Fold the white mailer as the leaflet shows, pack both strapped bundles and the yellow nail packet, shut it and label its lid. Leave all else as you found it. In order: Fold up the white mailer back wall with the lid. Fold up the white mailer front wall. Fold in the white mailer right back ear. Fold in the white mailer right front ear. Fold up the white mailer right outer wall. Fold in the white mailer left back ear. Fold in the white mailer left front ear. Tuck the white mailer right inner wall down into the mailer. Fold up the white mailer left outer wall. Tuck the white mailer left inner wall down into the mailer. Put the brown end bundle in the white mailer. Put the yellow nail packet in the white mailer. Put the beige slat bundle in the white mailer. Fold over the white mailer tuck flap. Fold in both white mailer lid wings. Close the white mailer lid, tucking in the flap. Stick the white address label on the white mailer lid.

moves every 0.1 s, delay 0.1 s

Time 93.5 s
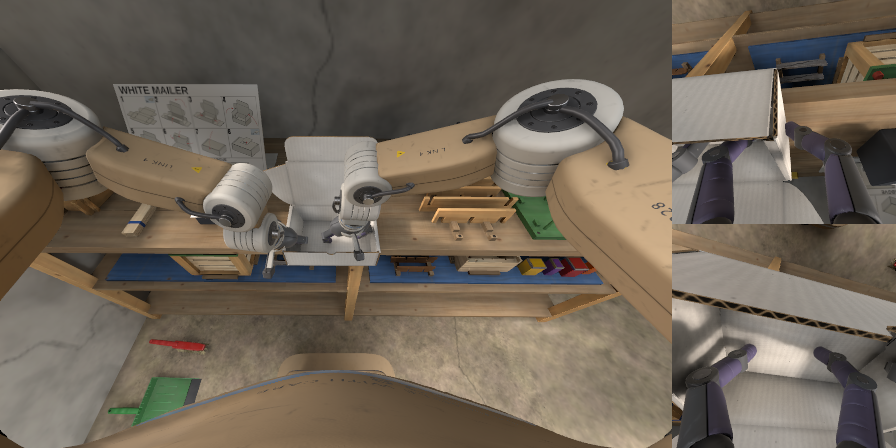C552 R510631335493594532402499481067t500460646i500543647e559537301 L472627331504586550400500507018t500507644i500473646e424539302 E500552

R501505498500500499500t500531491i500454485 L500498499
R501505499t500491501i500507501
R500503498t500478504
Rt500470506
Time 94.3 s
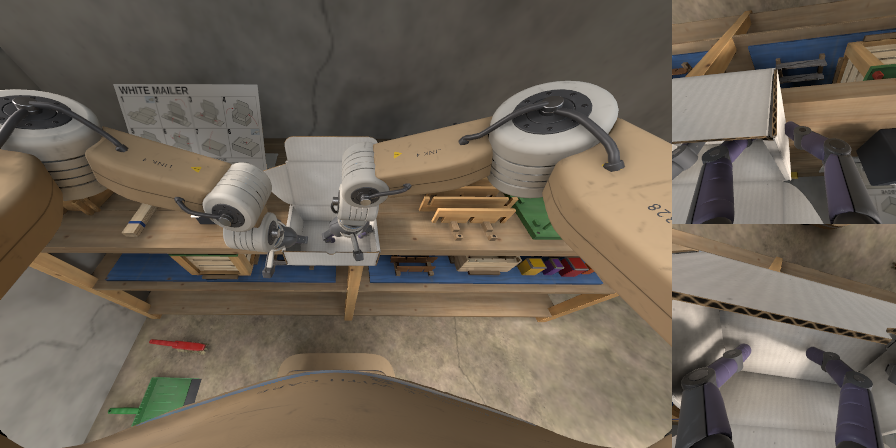C552 R510631335494595532402500481068t500450646i500534645e558537301 L472627331504586550400500507018t500507644i500473646e424539302 E500552

Rt500499500i500515501
R500504498t500503500
R500507498t500505500
R501509498t500508500i500512502 L500498499
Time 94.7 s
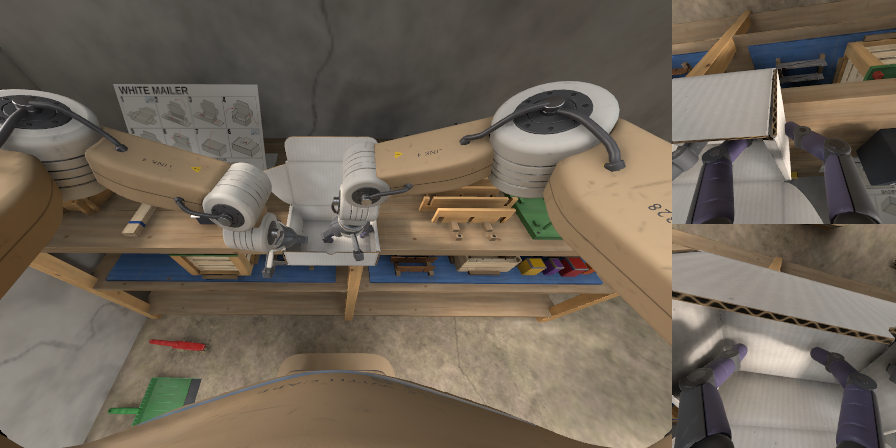C552 R510631335494594532402500481074t500449646i500539645e559537302 L472627331504586550400500507018t500507644i500473646e424539302 E500552

Rt500510500
Rt500512500
Rt500512500
Rt500512500i500511503
Rt500511500
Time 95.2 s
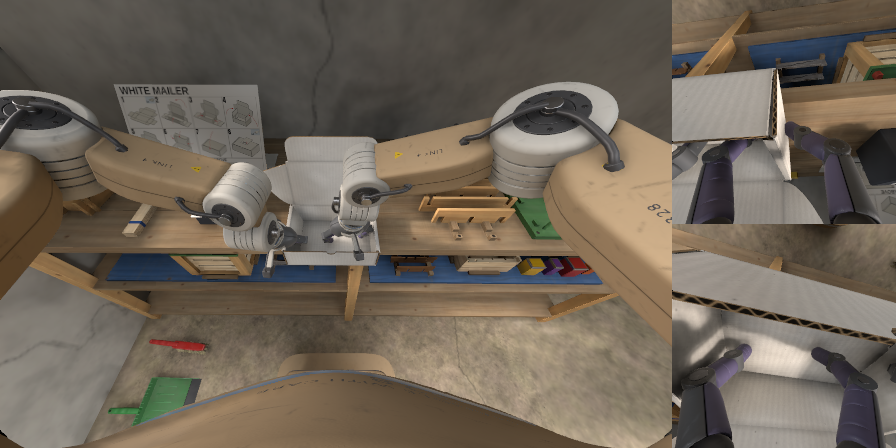C552 R510631336494594533402500481069t500455646i500540646e559537302 L471627331504586550400500507018t500507644i500473646e424539302 E500552

R499509497t500511499i500510503
Rt500510499i500509503
L500497499
Ri500509502
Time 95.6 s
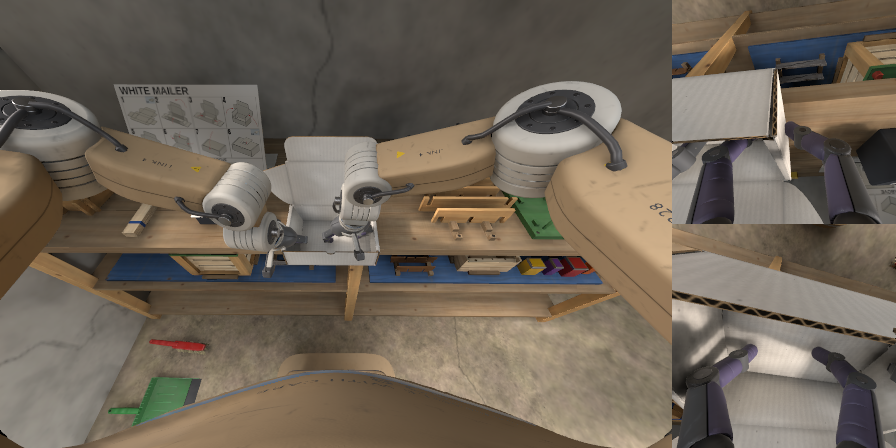C552 R510631336493594533402499481062t500462646i500540647e560537302 L471627331503586550400500507018t500507644i500473646e424539302 E500552

L501496499
Rt500504500i500508502 Lt500488494i500520494
Lt500485492i500523492
Lt500481489i500528489
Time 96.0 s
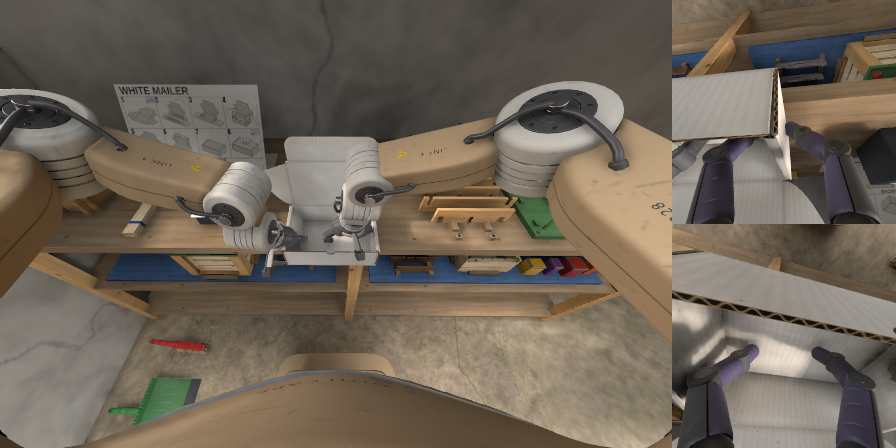C552 R510631336493594532402499481062t500463646i500541647e560537302 L472627331503587550400500507017t500508645i500474646e424539302 E500552

Rt500503500 Lt500479487i500532487
Ri500507502 Lt500476485i500535484
Rt500503500 Lt500474482i500539481
Rt500503500 Lt500473481i500538480
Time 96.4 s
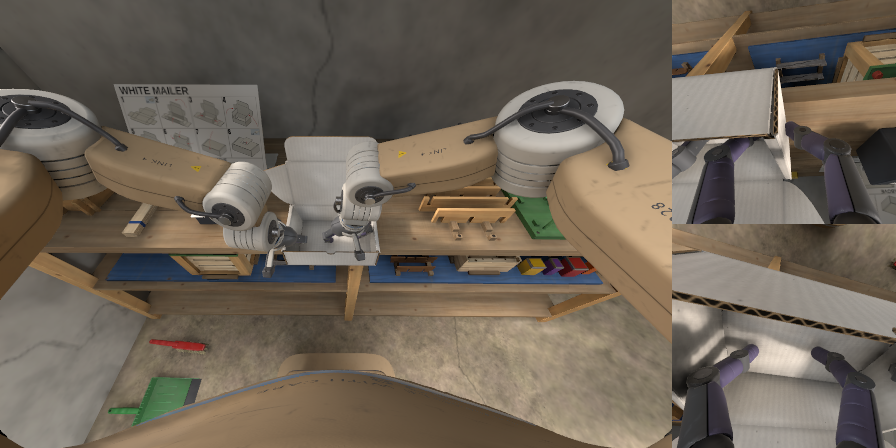C552 R510631336493594532402499481062t500462646i500540647e560537302 L472627331503586550400500507013t500507644i500477645e424539302 E500552

Rt500503500 Lt500471481i500537481
Rt500503500 Lt500471481i500530484
Rt500502500
hold
R499509498i500508501 Lt500475484i500528486
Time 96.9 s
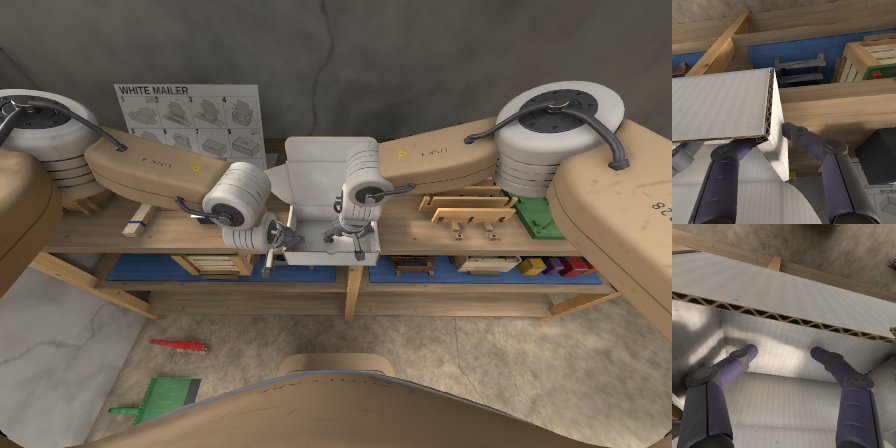C552 R510631336492594532402499481062t500461646i500539647e560537302 L471627331503586550400499507003t500503644i500484644e424539302 E500552

R499508498 L502498498t500477486i500525488
R498505498500501499500t500503501 L502499499t500478486i500524489
R496500498500502499500 L501502499t500479487i500522490
R495495498 L501503499i500521491
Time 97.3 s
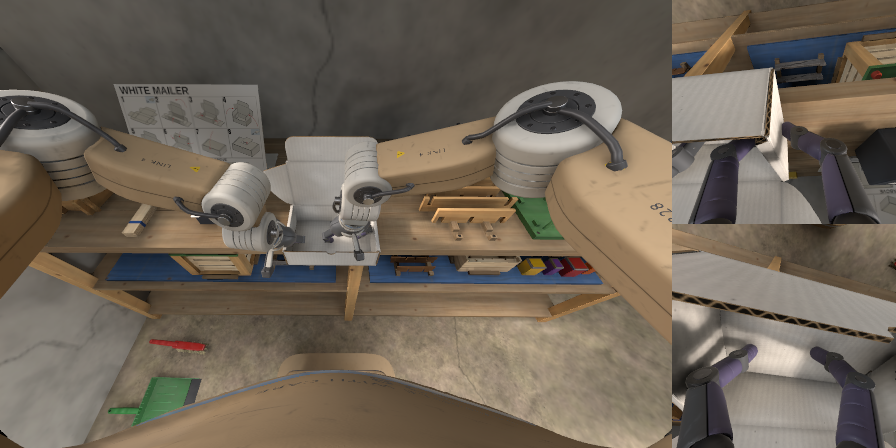C552 R510631336493594532402499482062t500461646i500539647e560537302 L471627331503586550400500507003t500503644i500484644e424539302 E500552

R495490498t500502500 Lt500480488
R497486499t500498500i500499500
R498487499t500497499i500494499 Lt500482489
R499492499i500493499 Li500521492
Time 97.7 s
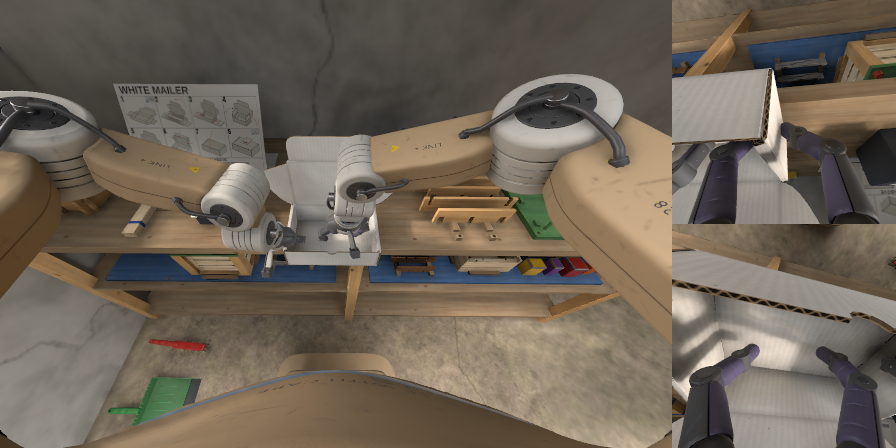C552 R508627335494594532402500483067t500462647i500545648e558535301 L471627331504586551400500507003t500502643i500482644e424539302 E500552

R500496499
hold
hold
hold
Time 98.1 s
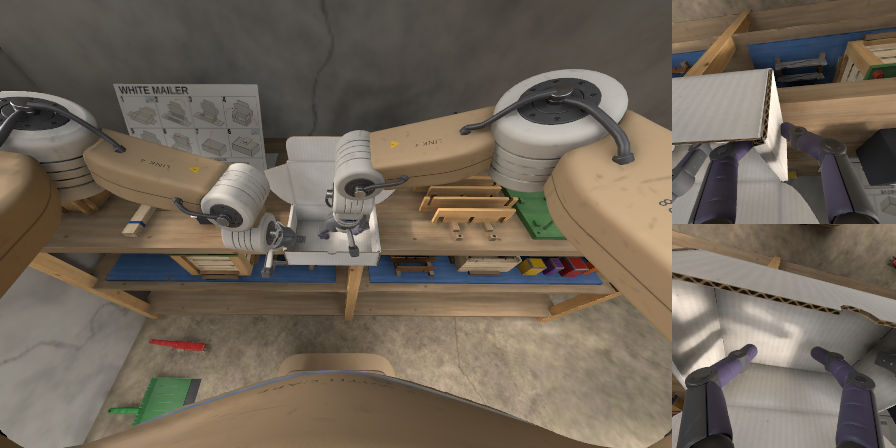C552 R507626335494594532402500483063t500460646i500540647e557534301 L471627331504586551400500507003t500502643i500482645e424539302 E500552

hold
Lt500481488
R503499499
hold
Li500521492
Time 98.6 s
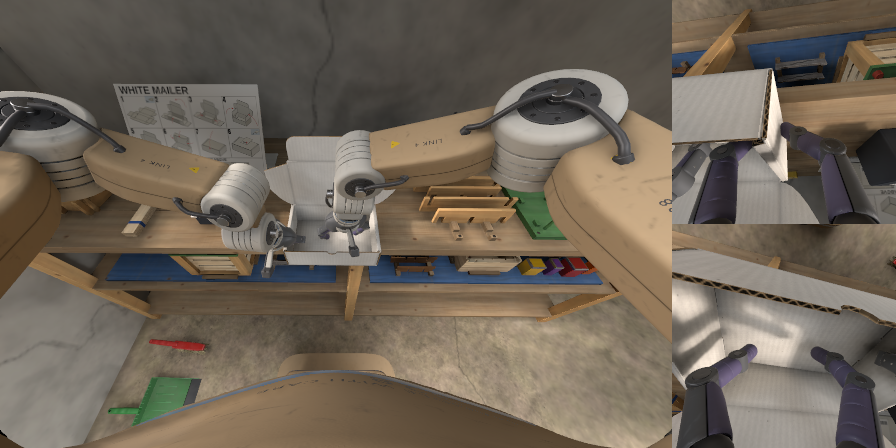C552 R507626335494594532402500483063t500460646i500540647e557534301 L471627331504586551400500507003t500502643i500482645e424539302 E500552

hold
hold
R501491499501499504500
R500482500503499509500
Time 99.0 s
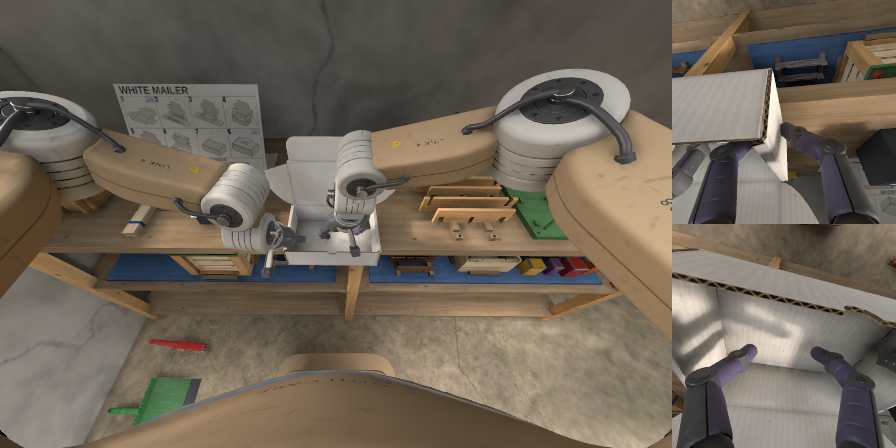C552 R508625335492594533402498482063t500460646i500540647e559534301 L471627331504586551400500507003t500502643i500482645e424539302 E500552

R498472501504498516500
R495467501505496522500
R492466501505496526500e557499500
R489469500504496527500e553507497
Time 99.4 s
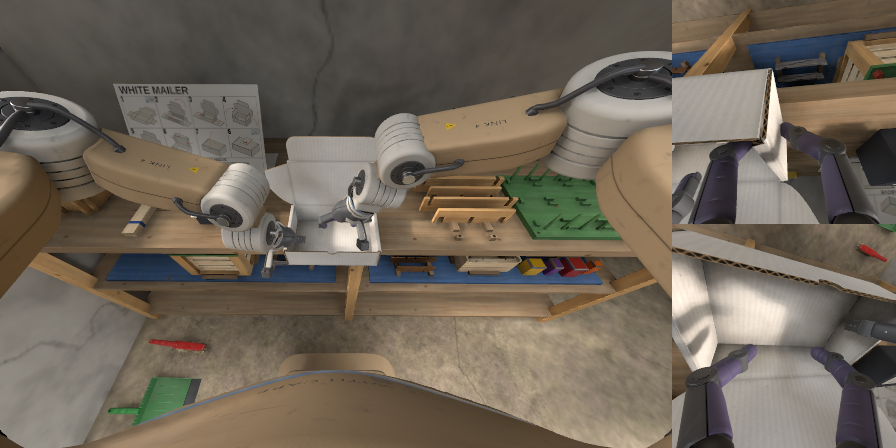C552 R505614336470588537405477478063t500460646i500539647e573531302 L471627331504586551400500507003t500502643i500482645e423539302 E500552

R485476501503496527500e547518495 L500503498e501503500
R481481502501495528500e540530493
R478485503500495529500e530535493
R474488504498494530500
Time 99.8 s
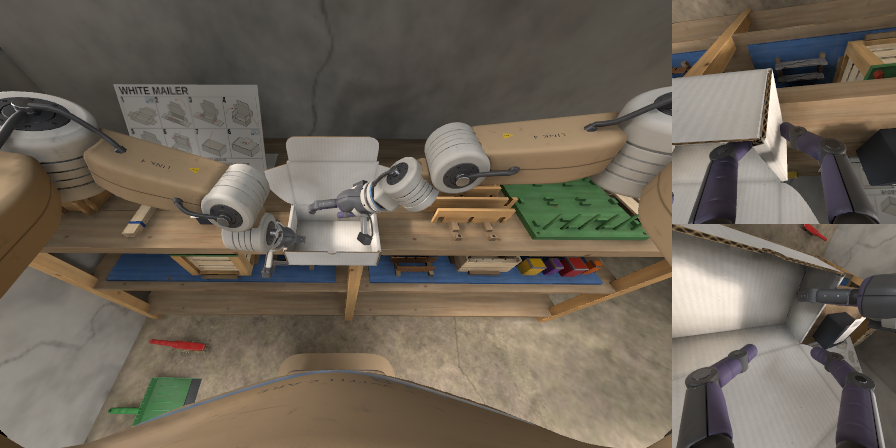C552 R497605337438569537422444472063t500460646i500539647e591537301 L471628331504586551400500507003t500502643i500482645e423540302 E500552

R471493506496494529500
R467494508495494529500
R466497507495494528500
R467500506496494525500
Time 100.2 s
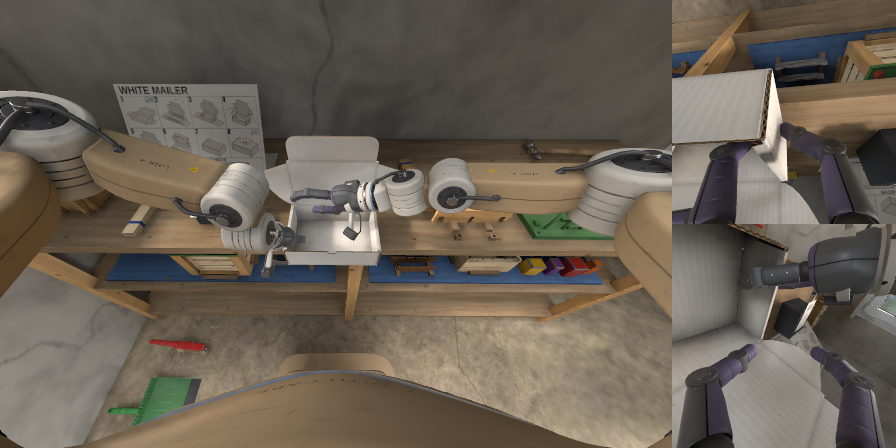C552 R483601340411537527456415472063t500460646i500539647e594557298 L471627331504586551400500507003t500501643i500482645e423539302 E500552

R471504505497495520500
R476508503497497514500
R483512500498498508500
R489514499
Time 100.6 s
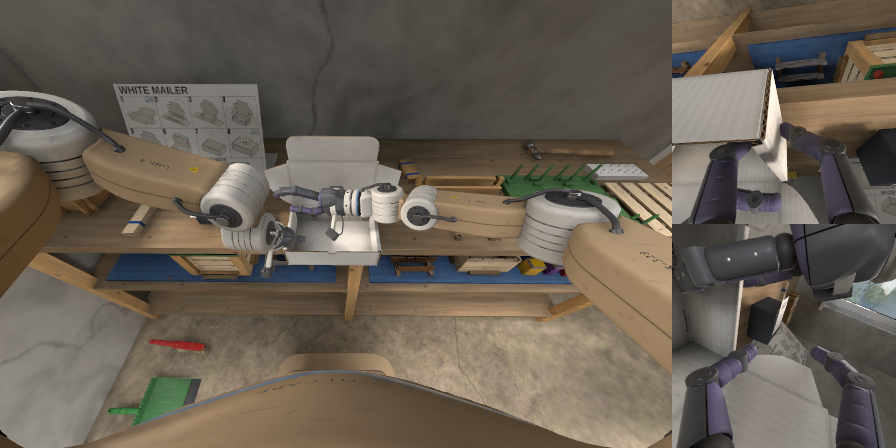C552 R473602342404519521476407474063t500460646i500539647e586567296 L471627331504586551400500507003t500501643i500482645e423539302 E500552

R495514499
R500513498
R502515498
R502518497t500494501
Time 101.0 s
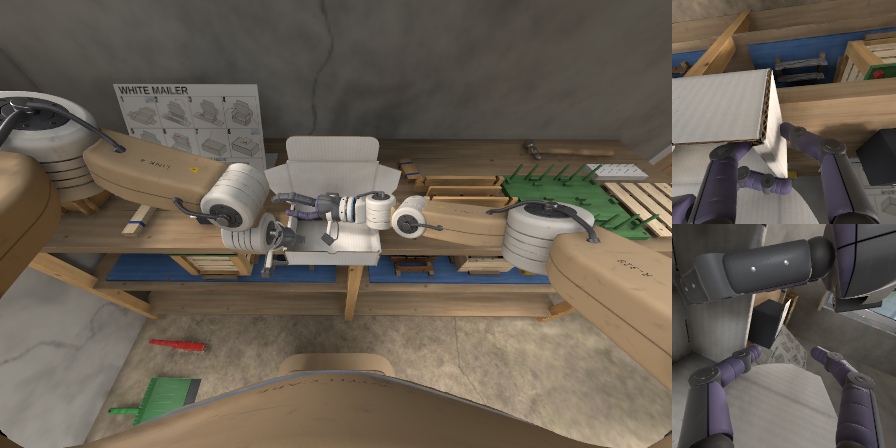C552 R472607342404517520478406473056t500467645i500539647e581572295 L471627331504586551400500507003t500501643i500482645e423539302 E500552

R501516497t500488502
R501515496t500482503
Rt500477503
R499511495498500499500t500473503
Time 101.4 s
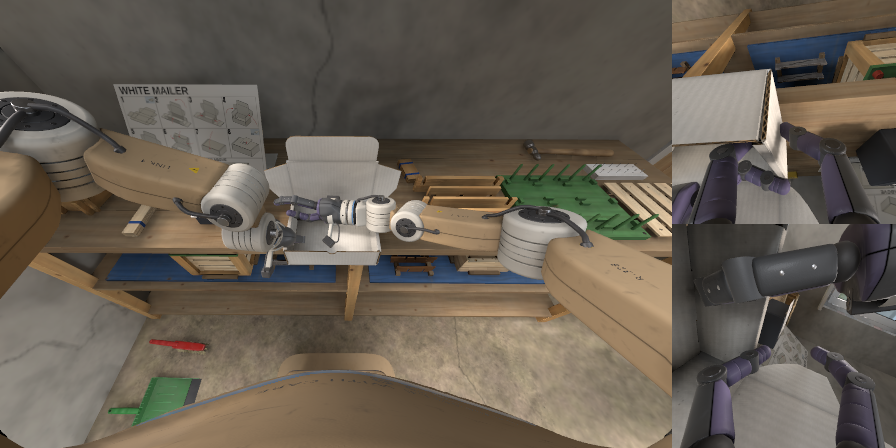C552 R472610343404516521478407472046t500477643i500539647e580574295 L471627332504586551400500507003t500501643i500481645e423539302 E500552

R499509495t500469503
R499507495t500465502
R499499496t500463501
R498491496t500462500e502491504
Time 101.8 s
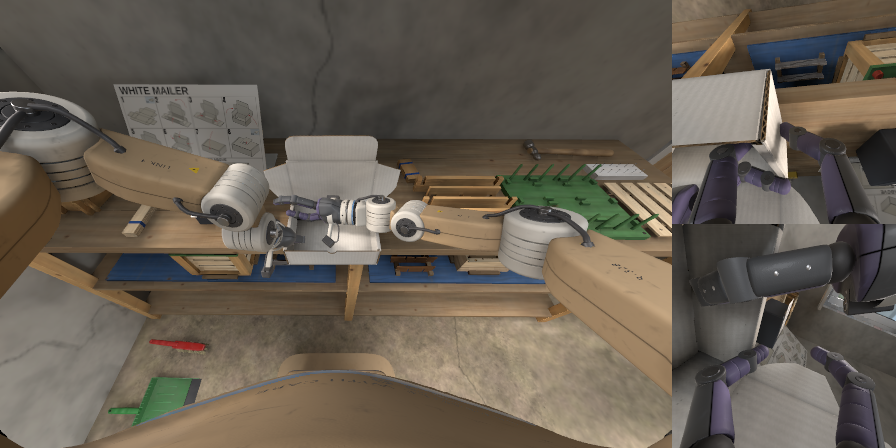C552 R472608342404517521478407472054t500469645i500539647e581573295 L471627332504586551400500507003t500501643i500481645e423539302 E500552

R498485497t500464499
R499483499t500471497
R500486500t500480497
R501489500t500490498
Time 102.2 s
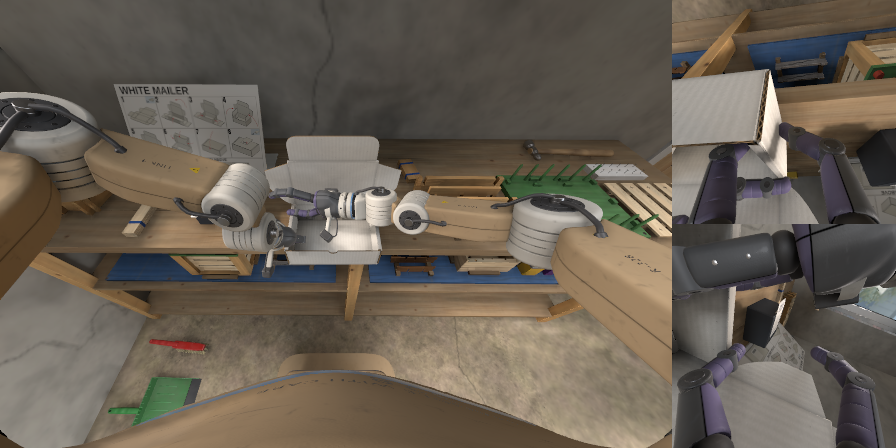C552 R471602341404517520478406473080t500443646i500539647e582569296 L471627332504586551400500507003t500500642i500480645e423539302 E500552

Rt500498500
R502496499t500505501
Rt500517502
Rt500520501
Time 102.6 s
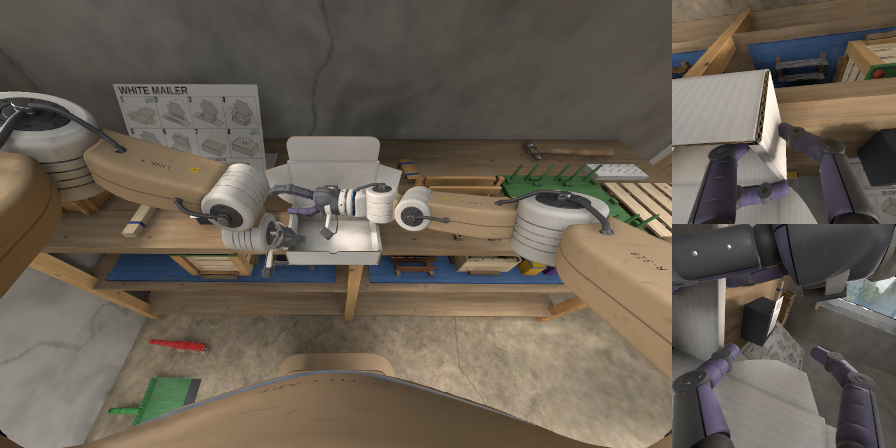C552 R471600341404517520477406474082t500441645i500539647e583568296 L471627331504586551400500507003t500500642i500480645e423539302 E500552

Rt500516500 Lt500484490i500524491
hold
hold
hold
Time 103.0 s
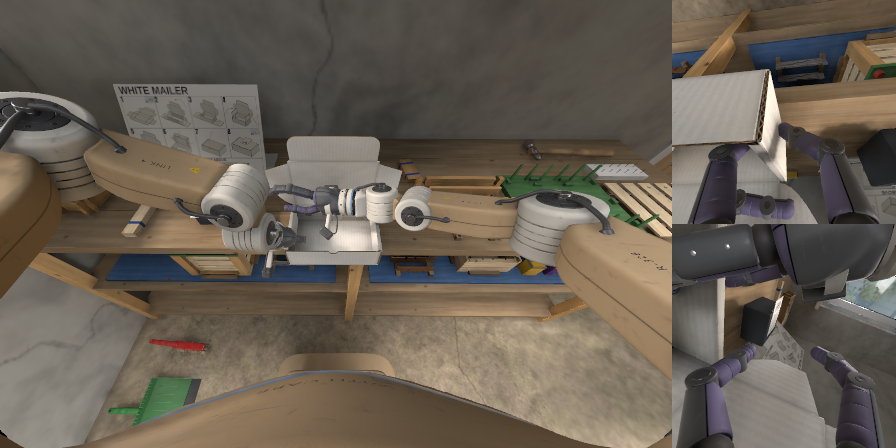C552 R471600341404518520477406474063t500460646i500539647e583568296 L471627331504586551400500507003t500500642i500480645e423539302 E500552

hold
L500499499500500500500
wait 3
L500499498
Lt500489493i500518494
R502498499 L499501497t500497498i500505499
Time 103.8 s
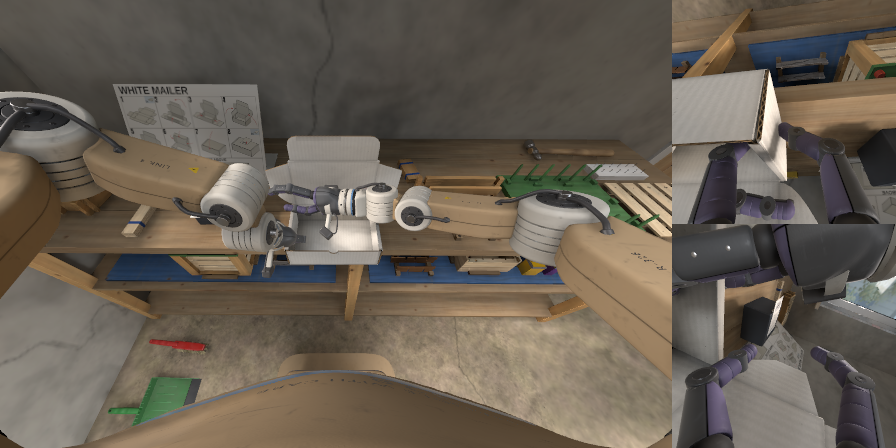C552 R471600341404518520477406474063t500460646i500539647e583568296 L471627331504586551400501507003t500500643i500480646e423539302 E500552

R506496499 L499502497499500501500t500501500i500499500
R511494499 L499501497t500503500i500497500
R516492499 Lt500507501i500495500
R518491499 L500499498t500529502i500482500
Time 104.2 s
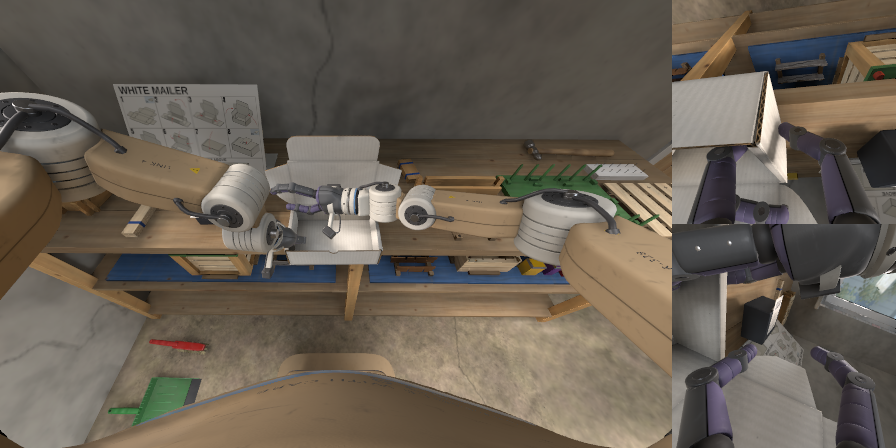C552 R473599341404518521477406474063t500460646i500539647e585567296 L471628331504587550400500507008t500502643i500477646e423539302 E500552

R519491499 L500498498t500529502i500480500
R519493498500500499500 L500496498t500522501i500489500
R520495498501501496500 L500494499t500509501i500501500
R521498498502503491500 L501490499500502500500i500507500
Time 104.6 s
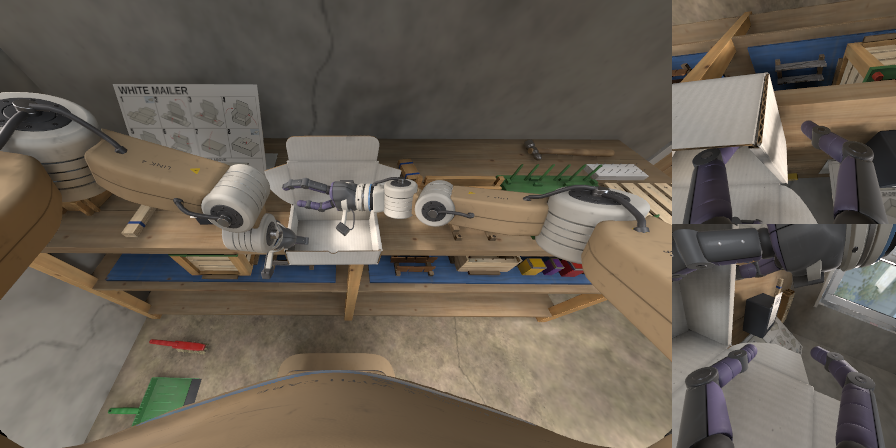C552 R481597341404518521477406474063t500460646i500539647e593565295 L471628330504587550400500508053t500530645i500460646e423539302 E500552

R521502496503505486500 L501485498499503500500
R522506495504507480500 L501478497499504500500
R521510494504509476500e507467505 L501475496499505500500
R520513495504510473500 L500473495499508501500
